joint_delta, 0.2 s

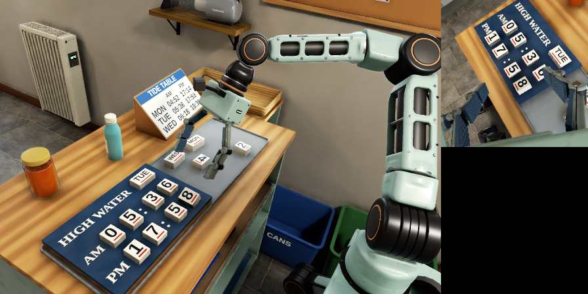R joints 69 47 99 108 -26 61 -44, 471 112 174, 12 49 -86, 98 -21 1, 110. Torso joints 122. Base. Camera 104 566 638, 45 -68 -58, -79 -60 9

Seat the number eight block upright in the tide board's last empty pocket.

R470491480484490524490500 B500500500
